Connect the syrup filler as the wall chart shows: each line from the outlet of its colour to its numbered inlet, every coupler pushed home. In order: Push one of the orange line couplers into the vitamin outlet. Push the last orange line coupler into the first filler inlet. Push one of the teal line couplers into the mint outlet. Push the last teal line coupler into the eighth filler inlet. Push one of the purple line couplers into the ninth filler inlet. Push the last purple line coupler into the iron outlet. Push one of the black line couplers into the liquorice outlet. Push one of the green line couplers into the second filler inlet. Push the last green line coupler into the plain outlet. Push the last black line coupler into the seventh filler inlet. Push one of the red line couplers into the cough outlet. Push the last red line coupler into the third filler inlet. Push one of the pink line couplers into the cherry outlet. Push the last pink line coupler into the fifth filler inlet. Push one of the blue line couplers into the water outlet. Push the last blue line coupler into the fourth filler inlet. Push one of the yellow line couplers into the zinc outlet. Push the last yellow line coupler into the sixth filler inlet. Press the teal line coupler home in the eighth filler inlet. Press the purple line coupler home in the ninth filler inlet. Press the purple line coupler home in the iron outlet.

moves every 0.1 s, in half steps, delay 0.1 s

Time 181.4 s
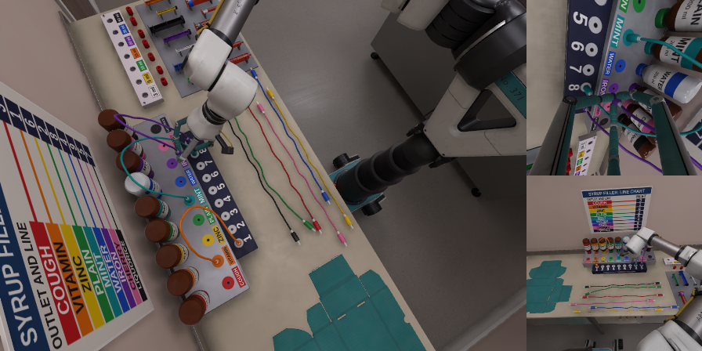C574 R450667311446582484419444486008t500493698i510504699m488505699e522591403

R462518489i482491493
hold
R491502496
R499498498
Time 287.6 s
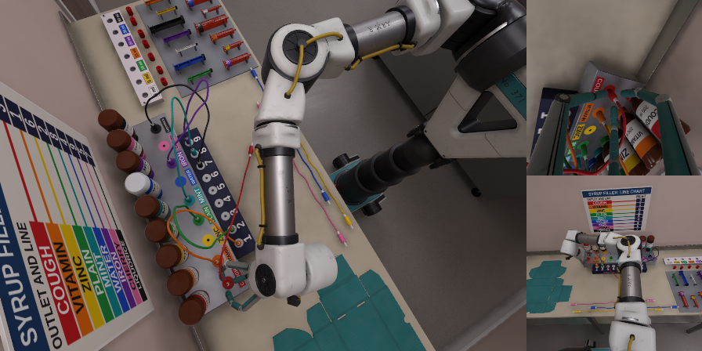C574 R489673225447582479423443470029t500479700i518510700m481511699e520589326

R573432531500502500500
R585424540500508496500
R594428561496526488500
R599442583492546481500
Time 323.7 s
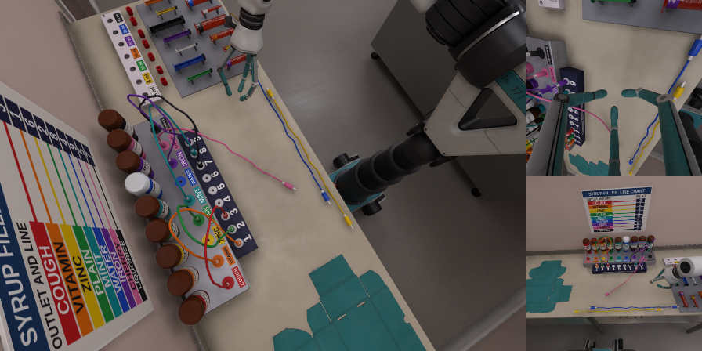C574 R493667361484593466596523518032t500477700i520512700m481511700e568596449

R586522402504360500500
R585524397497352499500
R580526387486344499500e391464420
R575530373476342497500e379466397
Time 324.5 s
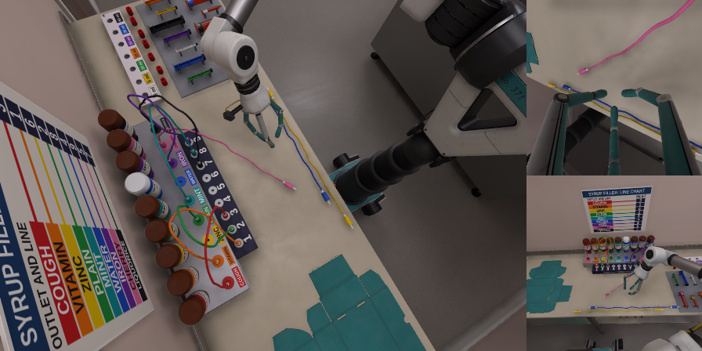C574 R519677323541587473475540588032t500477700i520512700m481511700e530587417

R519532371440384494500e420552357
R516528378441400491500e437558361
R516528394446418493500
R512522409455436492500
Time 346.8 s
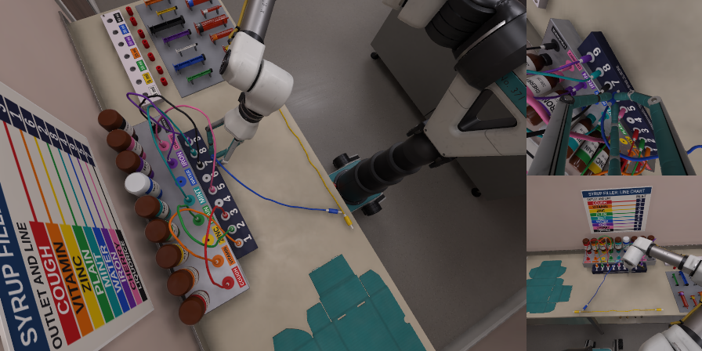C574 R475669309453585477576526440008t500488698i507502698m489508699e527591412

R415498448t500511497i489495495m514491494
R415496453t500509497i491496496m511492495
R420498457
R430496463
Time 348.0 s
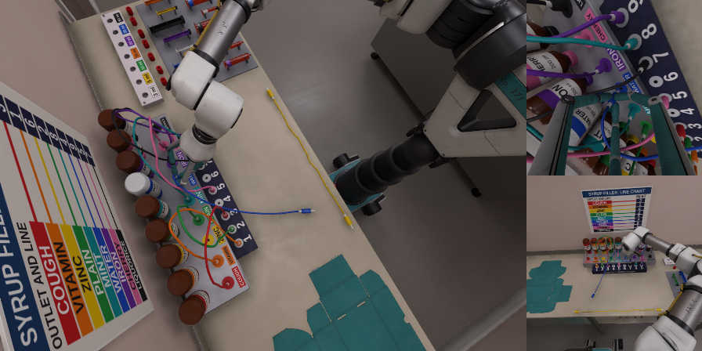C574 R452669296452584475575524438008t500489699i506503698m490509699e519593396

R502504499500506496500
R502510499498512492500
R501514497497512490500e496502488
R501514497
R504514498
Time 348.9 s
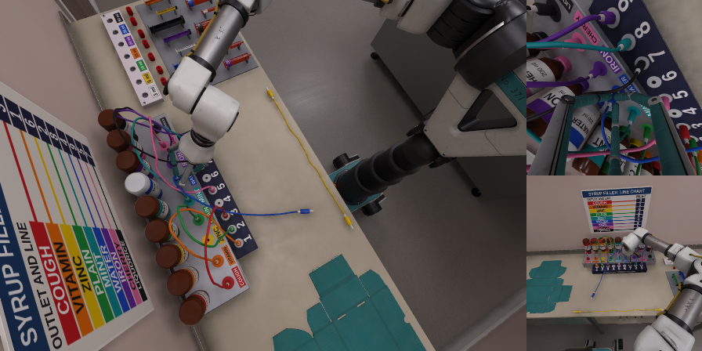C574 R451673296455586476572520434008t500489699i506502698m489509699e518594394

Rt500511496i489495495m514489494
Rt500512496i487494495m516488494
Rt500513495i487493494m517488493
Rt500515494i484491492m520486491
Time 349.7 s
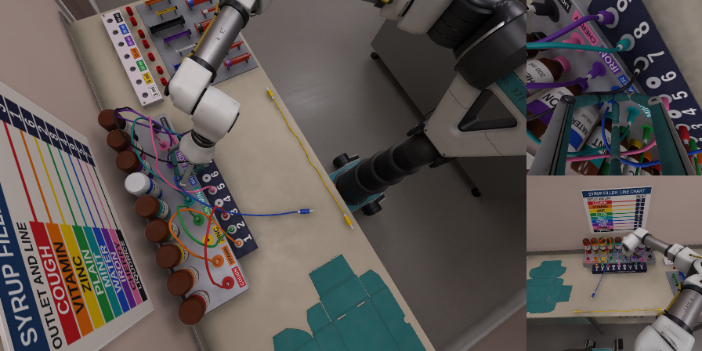C574 R452674296455586476572519434007t500490698i505503697m490509699e518594394

Rt500513495i485492493m519486491
R502502499501498502500t500502499i499500499m506493497
R498496496504492503500t500494501i509505502m497499500
R494488494507486505500t500493501i511507502m495500500
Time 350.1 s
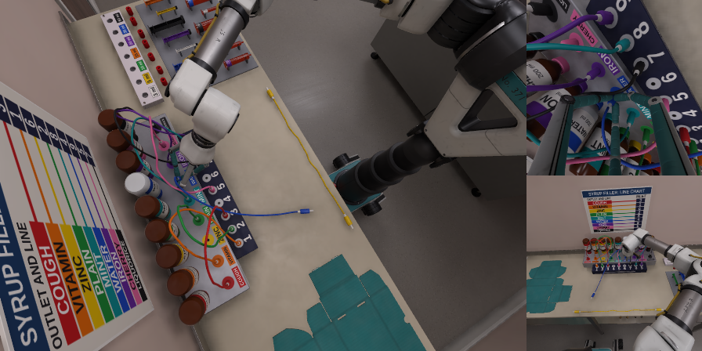C574 R451675296455586476572520434009t500488698i506503697m489509699e518594394

R493480492509482504500t500493501i510506502
R493474490510482506500t500495501i504502501m496499500
R496478493t500497501
Rt500499501i499500500
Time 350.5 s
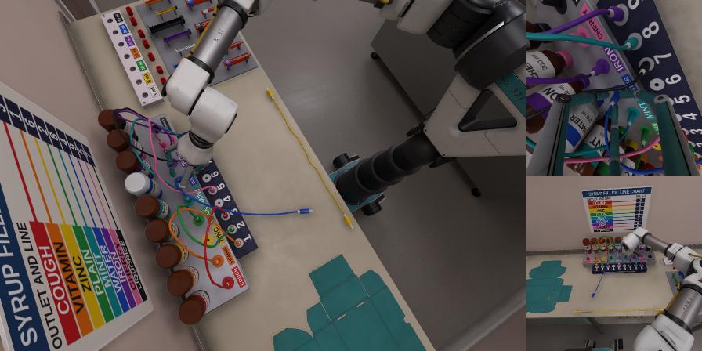C574 R450673295455586476577524441024t500481699i516509699m485509699e518593393

Rt500500501i499500500
Rt500502500i497499500m501499500
Rt500506500i499500500m504498501
Rt500507499m504499500
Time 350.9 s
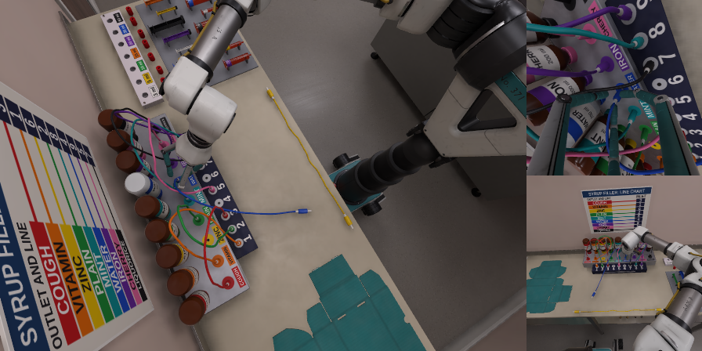C574 R450672295455586476578526443022t500482700i516509700m486507699e518593392

Rt500506499m504498500
Rt500506500m505497500
hold
Rt500505500m504498500
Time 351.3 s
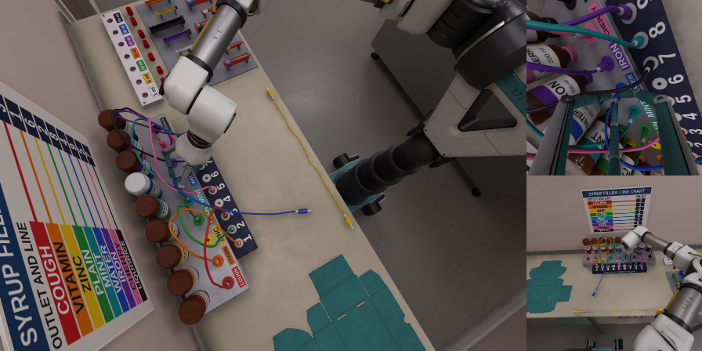C574 R450671295455586476578526443014t500489699i516509700m491505699e518593392

R502498499t500506500m500501500
Rt500502499i497498499m503499499
Rt500510496i487492495m513492494
Rt500517492i477486490m523486489
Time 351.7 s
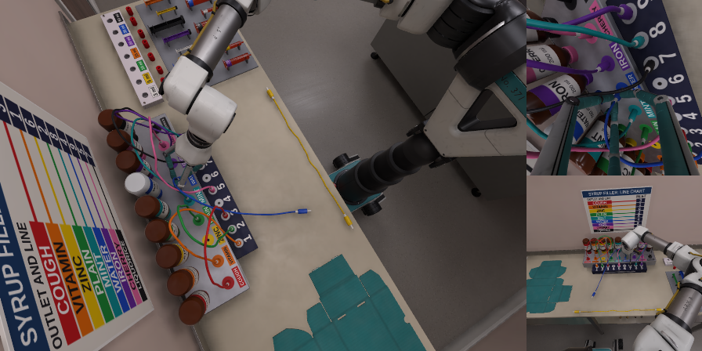C574 R450671294455586476578526443010t500493700i516509700m492505700e518593392

Rt500516493i478487491m521488490
Rt500515494i479488492
R504504500
R507512501
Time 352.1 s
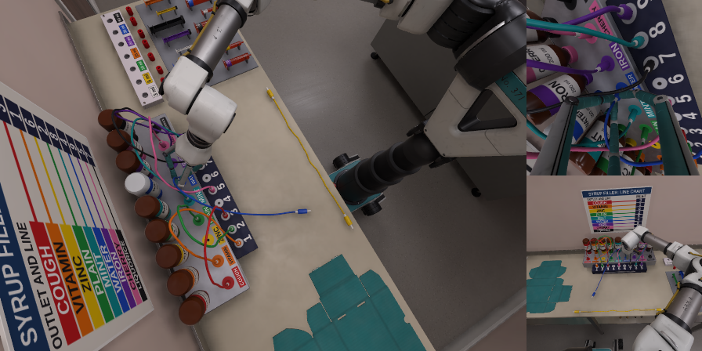C574 R450671294455586476578526443006t500495698i515509699m494503699e518593392

R508520502t500517493i476486490m523487489
R508526502t500519492i474485489m525486487
R506532503t500518493i475486490m524487489
R507534505t500513496i482490494m517491493
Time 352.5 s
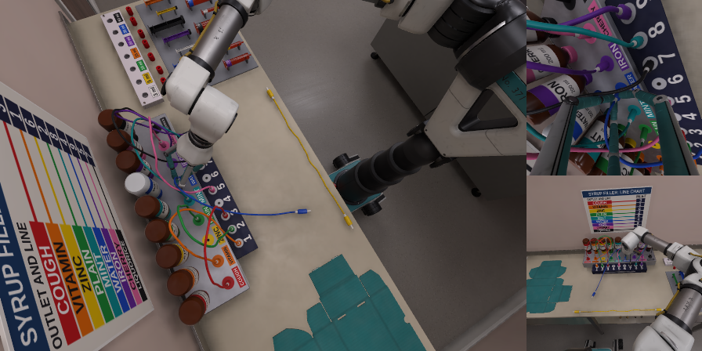C574 R450672295454585476578526443006t500494698i514508699m494502699e518593393

R507532505t500510497i487493496m513494495
R510530506t500512496i486492495m515494494
R513522502t500514495i485492494m517494493
Rt500515495i484491494m518493493
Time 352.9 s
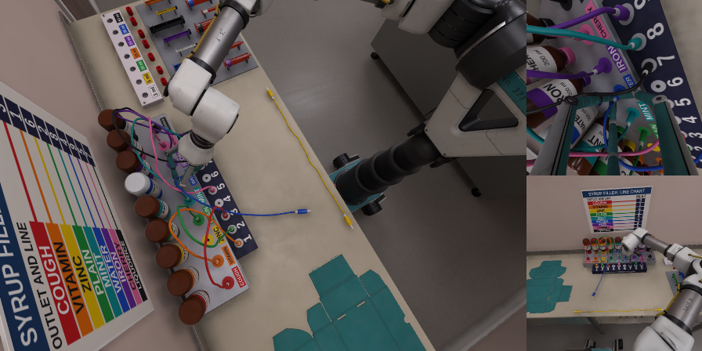C574 R450673295454585475578526443007t500492699i513507699m493501699e518594393

R512520501t500516494i483490493m520493492
R509516500t500518493i481490492m521492491
R507510501t500519493i480489492m523491491
R507504501t500520492i479488491m524491490
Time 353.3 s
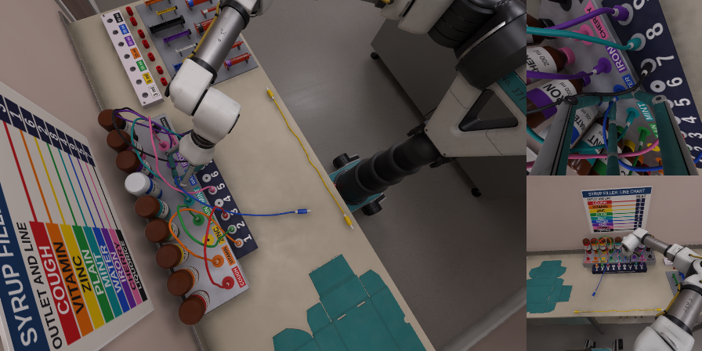C574 R451673295453585475578526443007t500492699i513507699m493500699e518594393

R507502501t500521492i478487490m525490489
R507502501i476487490m526489488
R507502501t500522491i475486489m527488487
Rt500523491i474485488m528487486
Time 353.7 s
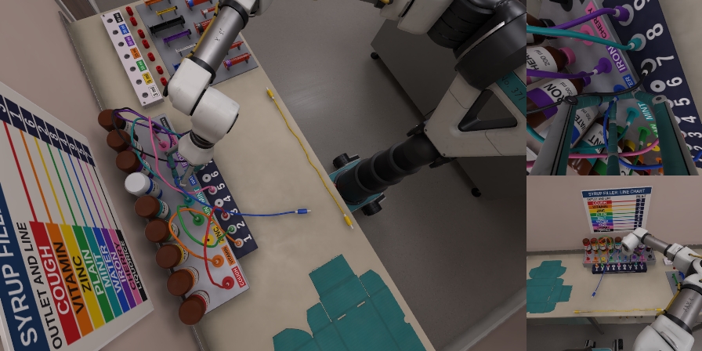C574 R450673295454585476578526443006t500493699i513507699m493500699e518594393

hold
hold
R509500500
R509496500t500521491
Rt500513494i481488492m519493491
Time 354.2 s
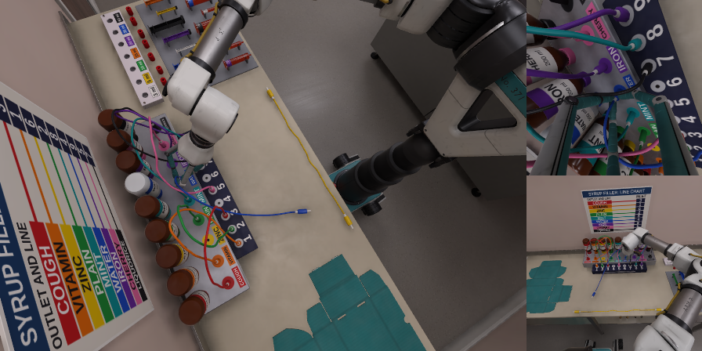C574 R450673295454586476578526443005t500494699i512508699m494500699e518594393

R506496499t500498499i494496498m502502498
Rt500487501i504502501m490509501
R506496499t500486502i506503501m488511501
Rt500487502i507503501m489511501
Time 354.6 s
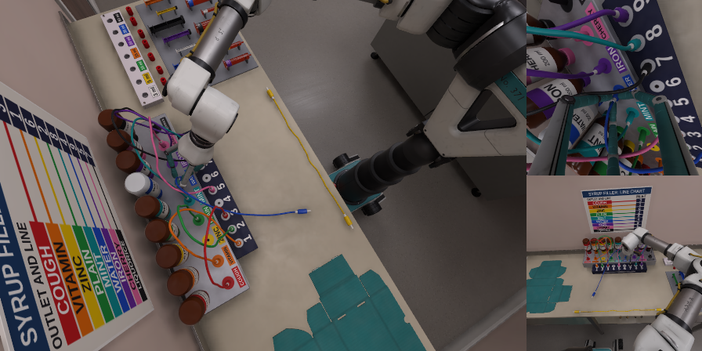C574 R451673295455586476578526443016t500486699i513508699m488505699e518594393

Rt500494500i503501500m492506500
hold
R504496498
R510494501
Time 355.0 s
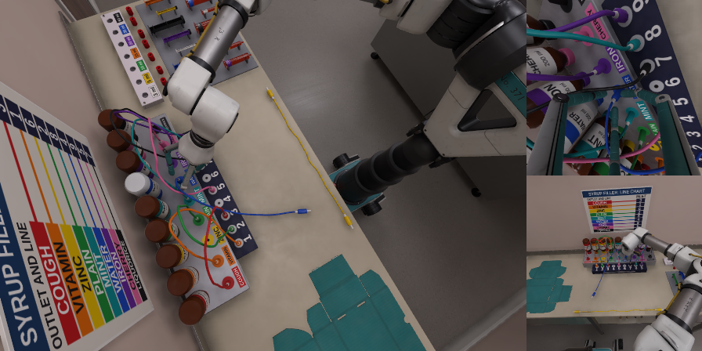C574 R451673295455586476578526443032t500477699i518510700m480513699e518594393

R519490506t500501500m499500500
R538482516
R558476528t500500501i501501500m499500500e517484543
R581470540t500499500m499500500
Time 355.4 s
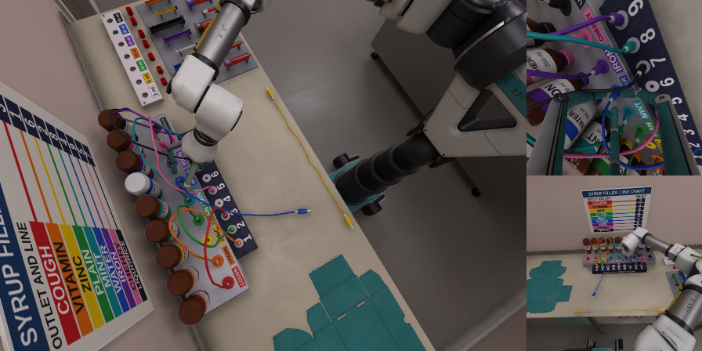C574 R455671297454586476578526443032t500478700i518510699m479513699e519593397

R600466551m500499500
R631466566m501499500
R656466575
R669472582502498499500t500501500m501499500e565488604
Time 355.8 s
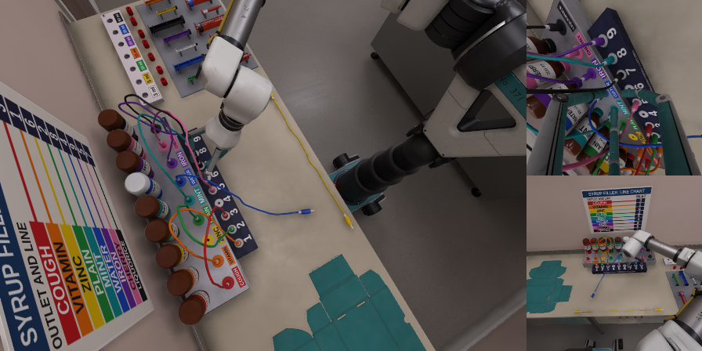C574 R469667305454586476578526443033t500477699i519511700m480512699e523590405

R666478576504494498500
R641488558510484497500
R613498537518472495500
R577504508526454493500
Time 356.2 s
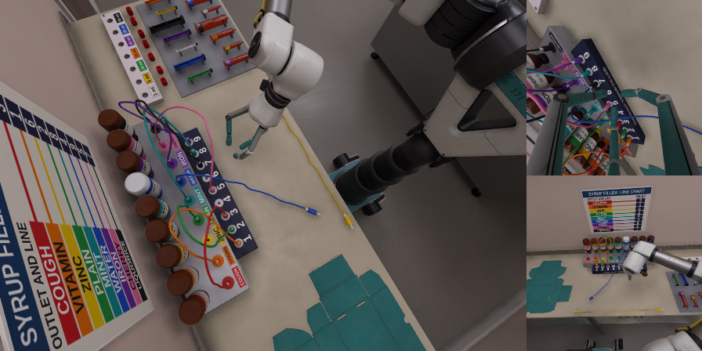C574 R494664316455586476580527447032t500478699i519511700m480511699e532589420

R549508485532438492500
R535512468537420489500
R529514457539404488500e466492450
R529516448540388485500e460494442
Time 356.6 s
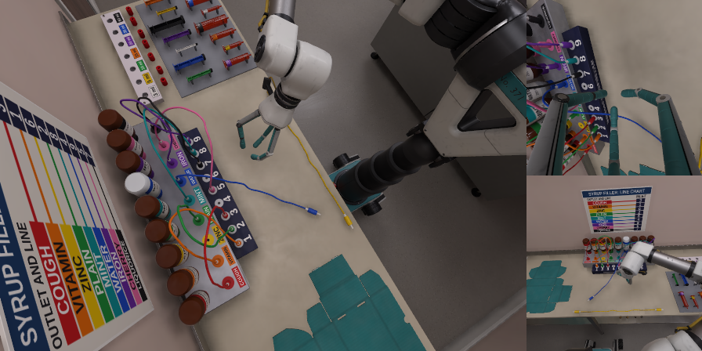C574 R503666314469593478595529489032t500478699i519511700m480511699e530588417

R532518442536374483500e457492432
R535522438531362481500
R536522435523356479500
R532520442514370479500
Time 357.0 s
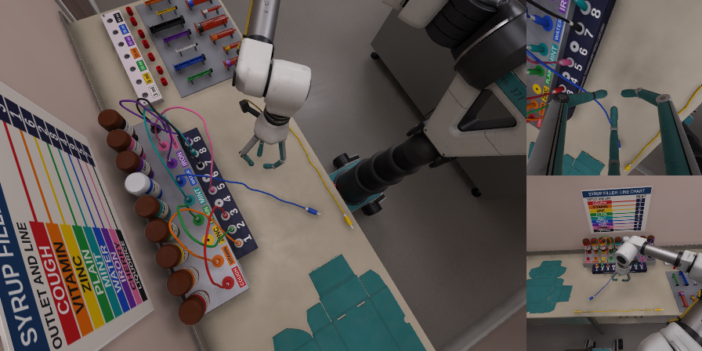C574 R510670306493598483581516557032t500478699i519511700m480511699e523588405

R530518450506388481500
R525514457500406484500
R523514463499414485500
R521514464494418485500
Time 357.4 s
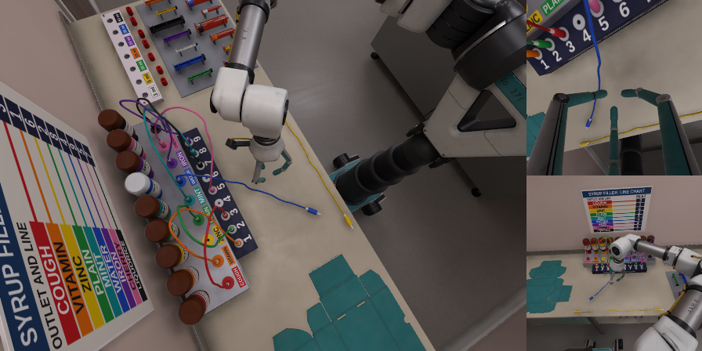C574 R514673299510599487543508590032t500478699i519511700m480511699e520590397

R523514463491418482500e484524449
R523514463488420482500e486522453
R524514460485416481500
R527520454479400477500
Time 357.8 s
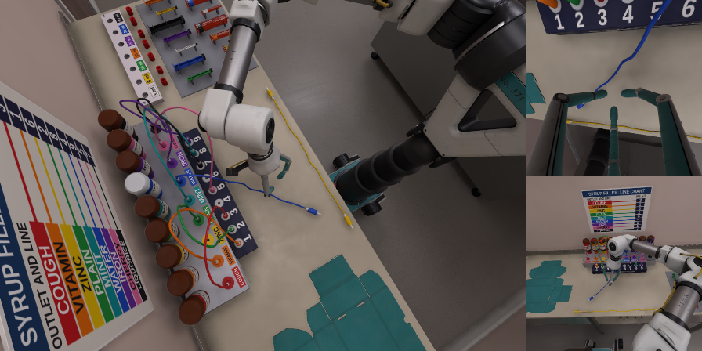C574 R518675294524596490502510599032t500478699i519511700m480511699e517594389

R530524443469382471500
R537528437457372466500
R537528434450372461500
R537526439445382461500
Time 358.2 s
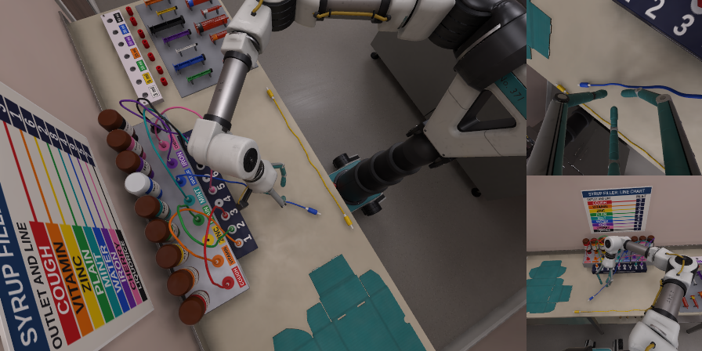C574 R524678286544590496448529580032t500478699i519511700m480511699e514601376

R535526443443392462500
R532524449445408466500
R528520455449422468500
R524516464456438474500
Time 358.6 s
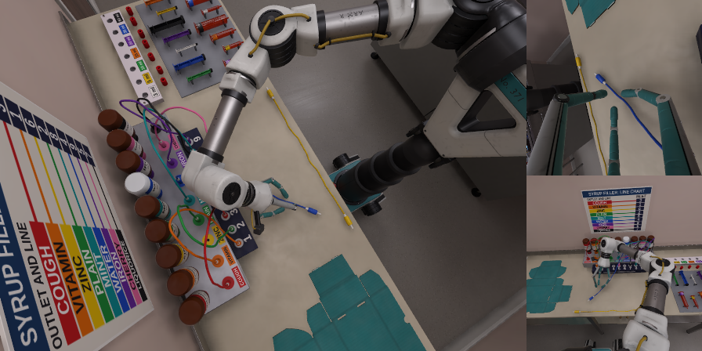C574 R531682277564577502425561524032t500478699i519511700m480511699e516613358

R519512472464452479500
R515508481475468486500
R509504488485482492500
hold
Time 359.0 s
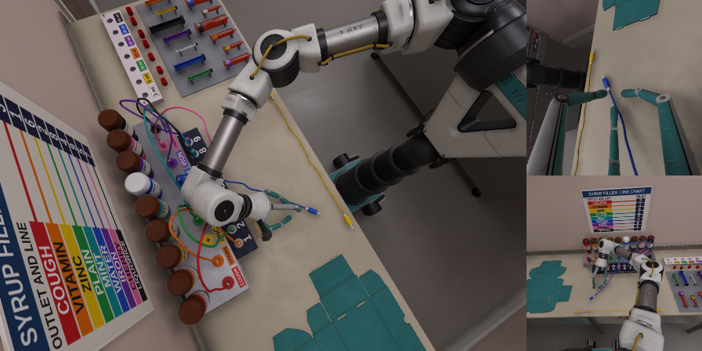C574 R533684273570571505429570498032t500478699i519511700m480511699e517617352

hold
hold
hold
R520500503500512500500
R539502509500528500500e498506567
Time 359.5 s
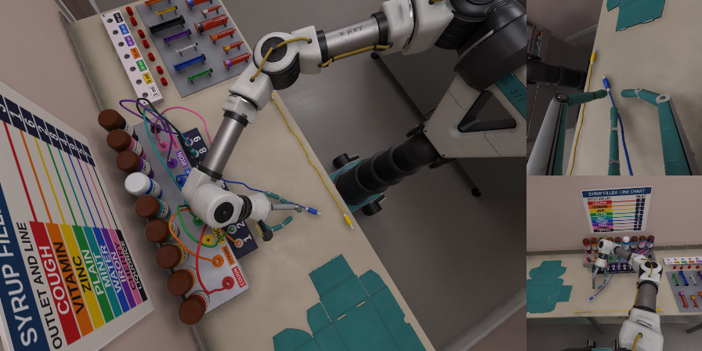C574 R533684273571571505429571495032t500478699i519511700m480511699e518618351

R566508517500548500500
R584514521500564500500
R588522521499564498500
R577526516499556498500
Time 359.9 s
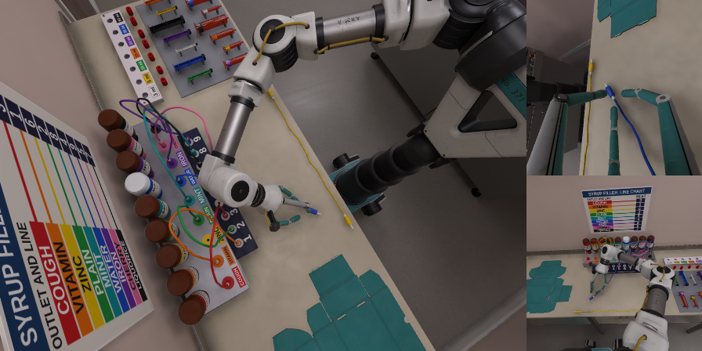C574 R543686274569571488430570513032t500478699i519511700m480511699e518620365

R551530511499538498500
R530530504
R512526501
R506520499t500502500i498498500m502499500
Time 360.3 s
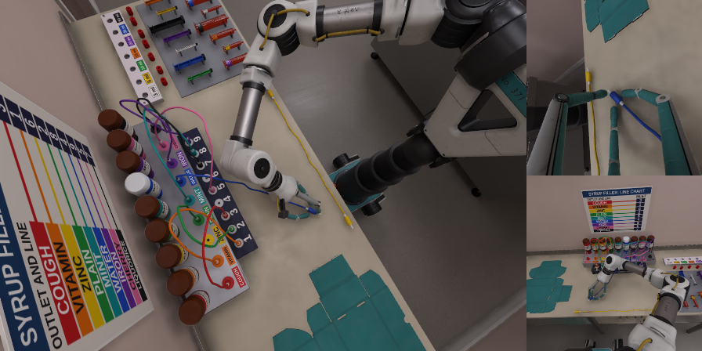C574 R550691275565571473434571527032t500478699i519511700m480511699e521624380

R504512498t500505500i496497500m504498500
Ri496499500
Rt500505500i496500501m504501501
Rt500505500i496500501m504501501
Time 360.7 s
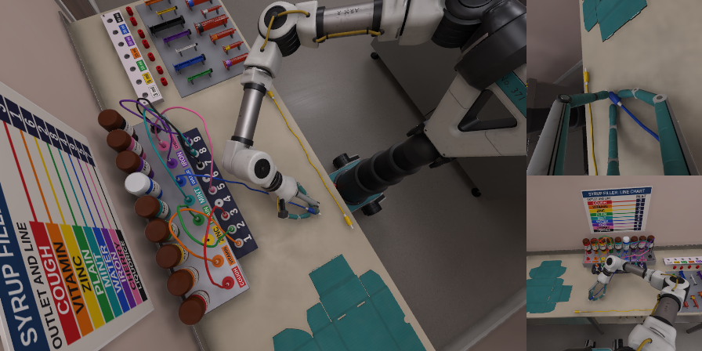C574 R550692275566571473435571527020t500483699i514506699m484506699e521625380

Rt500505500i496500501m504501501
Rt500499500i495500500m504501500
Rt500501500i498502500m502502500
Rt500507498i492498497m508499498
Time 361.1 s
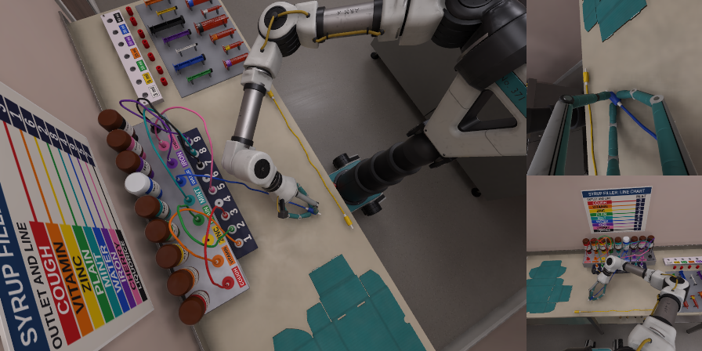C574 R550692275566570473435571527015t500485700i512504700m487505699e521625380

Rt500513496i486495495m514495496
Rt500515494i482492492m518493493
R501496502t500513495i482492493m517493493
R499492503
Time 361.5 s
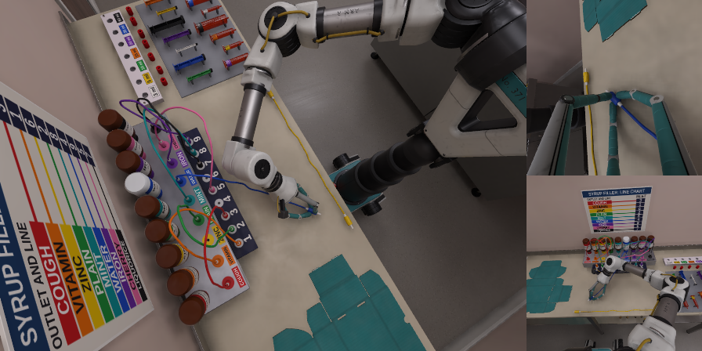C574 R550692275566570473435571527011t500489698i511504699m488504699e521625380

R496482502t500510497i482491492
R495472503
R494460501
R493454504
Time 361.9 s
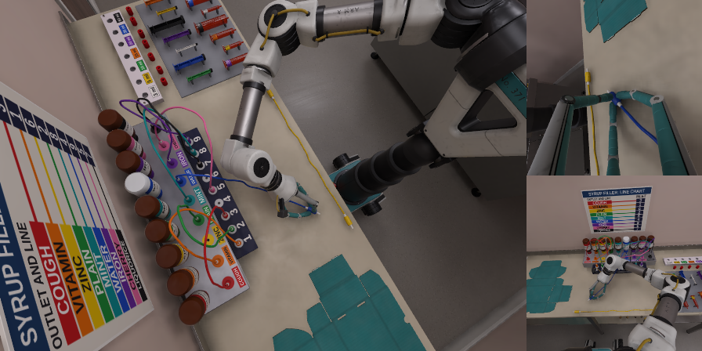C574 R549689275566571473435571527009t500491697i511504699m488504699e521623381

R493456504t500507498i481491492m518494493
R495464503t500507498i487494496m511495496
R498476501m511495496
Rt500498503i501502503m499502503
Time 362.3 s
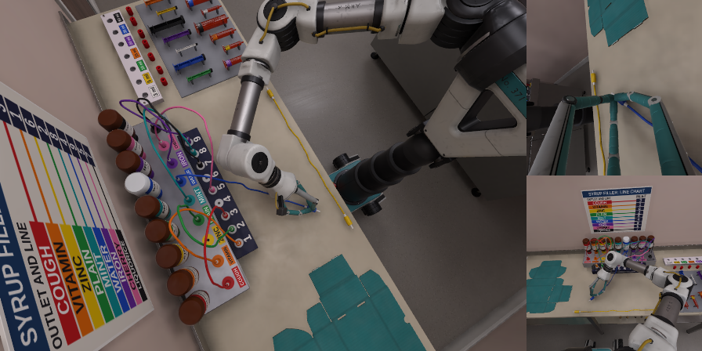C574 R548683276565571473435571527000t500495696i505502698m495502697e520621382

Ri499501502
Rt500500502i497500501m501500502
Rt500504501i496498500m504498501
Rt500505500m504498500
